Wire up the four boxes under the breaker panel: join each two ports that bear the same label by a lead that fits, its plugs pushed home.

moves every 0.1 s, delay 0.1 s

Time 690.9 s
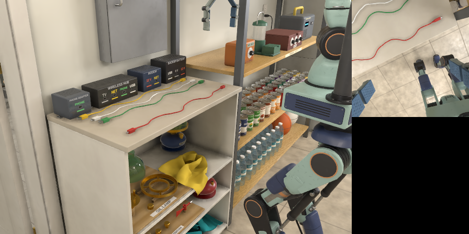C523 R540542571500600500575500566138e618457533

hold
B500502501
B500506504
B500511507
B500517511
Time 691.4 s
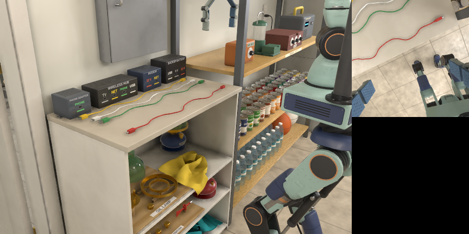C523 R538542569500600500575500566138e616457531

B501523514
B501527517
B500531519
B500533521
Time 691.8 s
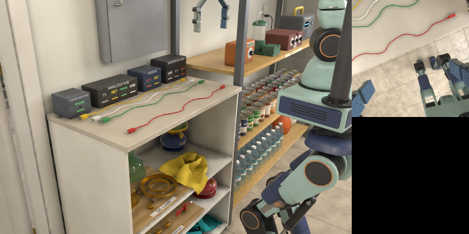C523 R526542555500600500571500571138e607457523

B500535522
B500536523
B500536523
B500535522
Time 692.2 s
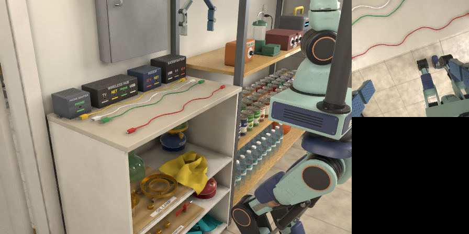C523 R512542537500600500566500575138e595457510

B501532520
B501530519
B500526517
B500522514
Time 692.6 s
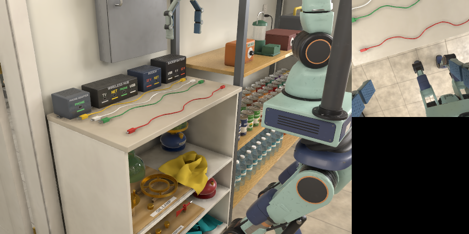C523 R502542523501600500562499578138e586457499

B500516510
B500511507
B500505503
hold
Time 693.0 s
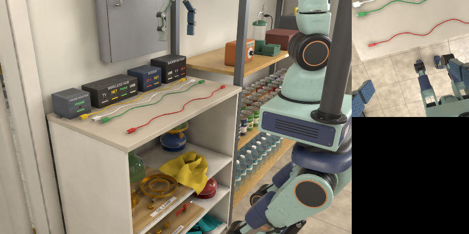C523 R499542517501600500560499580138e582457495

hold
R486510501502491501460
R470520501505481502460
R455530502507474503460
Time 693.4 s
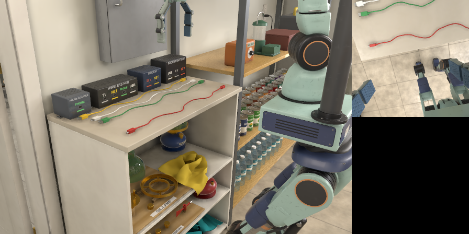C523 R493546517499600503549497587130e577458495

R449533503507470504460
R447536503507467506460
R446536503507467507460
R445536503507467508460
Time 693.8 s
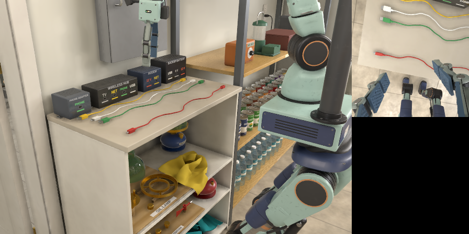C523 R471561518489599510505490599074e560463496

R445536503505467509461
R445536503504467510500
R446535503503468510500
R445536502501467510500
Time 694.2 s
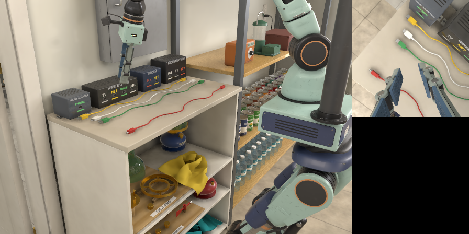C523 R444579519471596505454481587035e545472502

R446536503500468510500
R450536504499471510500
R455536504499476509500
R468533506499485506500
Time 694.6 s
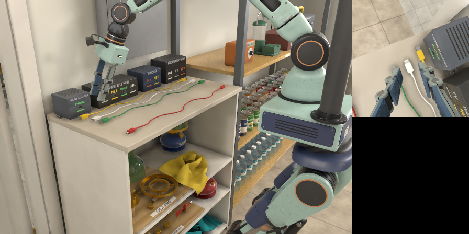C523 R424594520461592490427476563035e531489517

R481527506499493503500
R492515504500497502500
hold
R500500500
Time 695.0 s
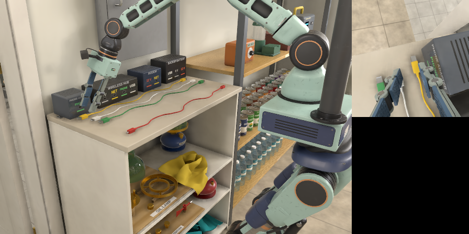C523 R421600522460591488424475560035e527496521

hold
R499501501500500500486
R493503504499500500500
R488506507
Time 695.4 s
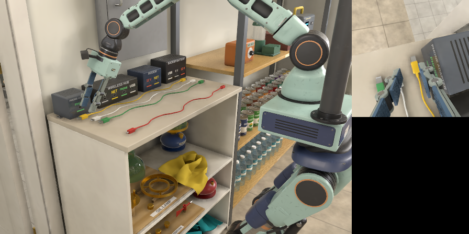C523 R420600522460591488424475560028e526498522

R489510506499499499500
R494512503
R498513501
R500511501
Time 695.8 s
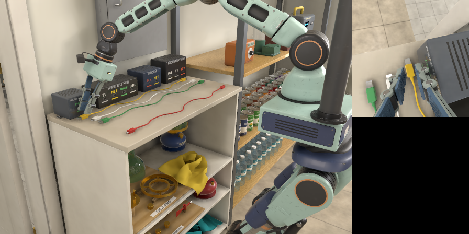C523 R417605524461591487424476560021e523504523

R500507500499500498500
R500503500497500496500
R501502499494500493500
R502502499492500491500
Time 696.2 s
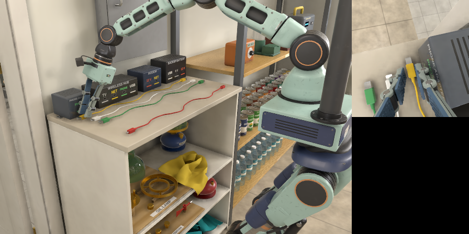C523 R417607524467593482422484561021e521509524

R501502499492500490500
R501503498492500490478
R501502498495500494500
hold
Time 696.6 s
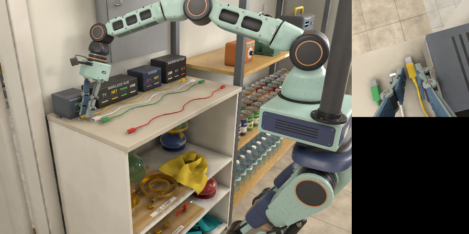C523 R417608524479594473421500562015e516521525

R500499499500500500500
hold
R500501500
R502498500
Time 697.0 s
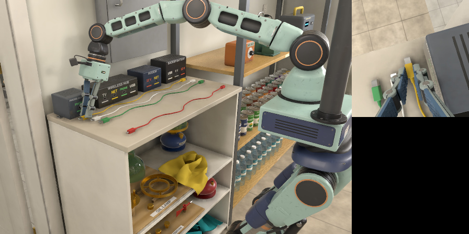C523 R417608523479594473421500562014e516521525

R509485495500501500500
R518472491500505500500
R527468498500516500500
R533476507500527499500
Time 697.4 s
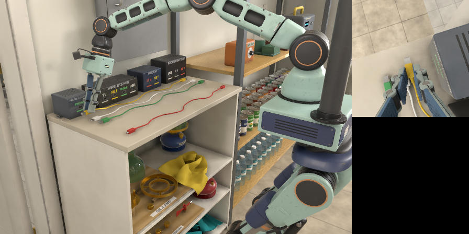C523 R424599521475594476429499570014e523504525

R536482514499533499500
R536486516499535499500
R532490519500536499500
R528494520500536499500
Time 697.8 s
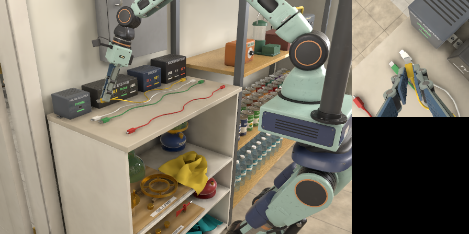C523 R440592530466594493479500598014e537483519

R523499524500535499500
R520504528500536499500
R516508531500536499500
R512510531500535499500
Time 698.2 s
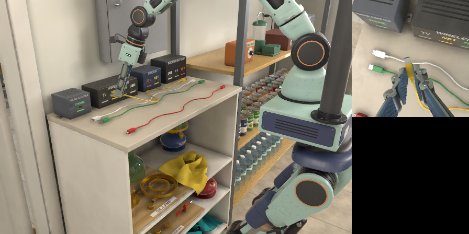C523 R448594540467594508526501597014e539478509

R507512531500531500500e484510480
R502513529501526500500e481515485
R493513525501517500500e481518495
R487512519
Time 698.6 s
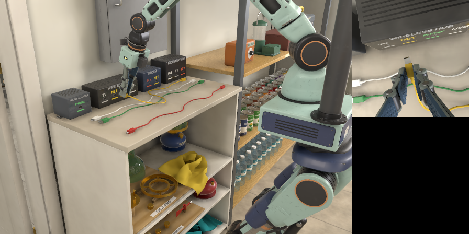C523 R448600554473594520561500580014e532484504

R489508511500502500500
hold
hold
hold
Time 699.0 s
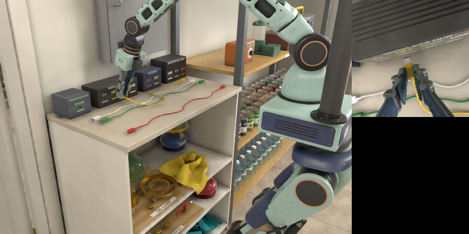C523 R446601555473594521561500579014e529487505

hold
hold
hold
R499500499
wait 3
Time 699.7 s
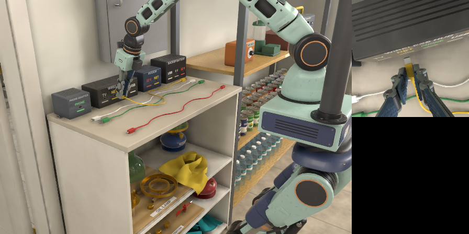C523 R445601555473594521561500579014e529487505

R498501503
R495501507
R493501508
R492500507
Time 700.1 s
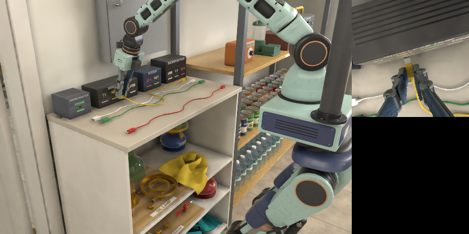C523 R443601558473594520561500579014e528489507

R490500508501500501500
R489500509
R488500510502500502500
R487501511502500503500
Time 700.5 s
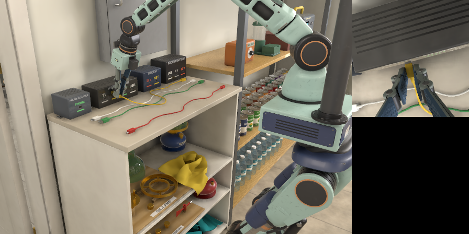C523 R441601559473594521561500579014e526492508

R489501509502500503500
R490501508
R496500504501500502500
R501500500500499501500
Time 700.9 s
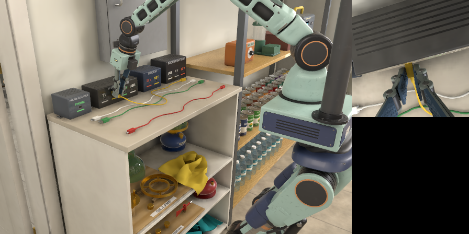C523 R441601559473594521561500579014e526492508

R502500499
R502500499500500500500
hold
hold
R501500499500500499521
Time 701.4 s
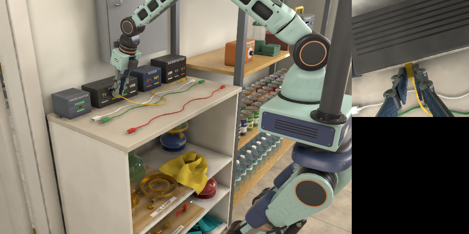C523 R441601559472594521561501579014e527491508

hold
hold
R501499500
hold
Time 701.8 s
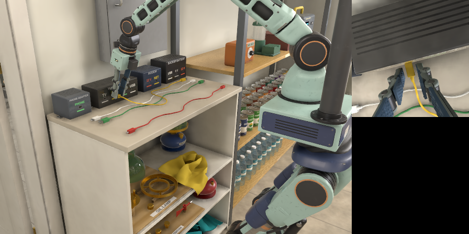C523 R441601559473594521561500579035e527491508

hold
R501498500
R508484496500501501500
R519471496500504501500
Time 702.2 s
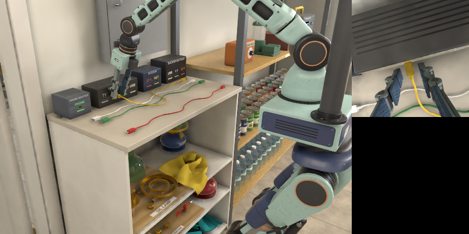C523 R442600559473594521561500579035e528488507

R534472511499513501500
R546483531498523501500
R551492543498528501500
R552495546498529501500
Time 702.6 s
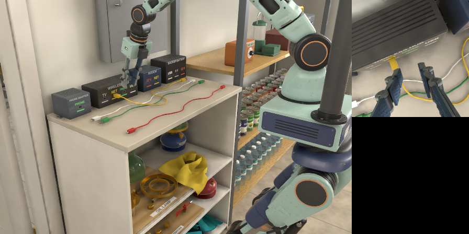C523 R458590567476594525578503562035e537479505

R550497547499529501500
R549499549499530501500
R547500550499530502500
R546501552500530502500
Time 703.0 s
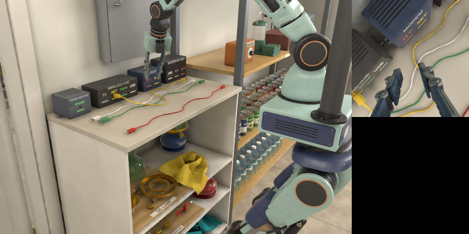C523 R482589590488594532598507517035e539479509

R543502553500530502500e489514515
R540503554500530502500
R538504555501529502500
R538505556502529502500
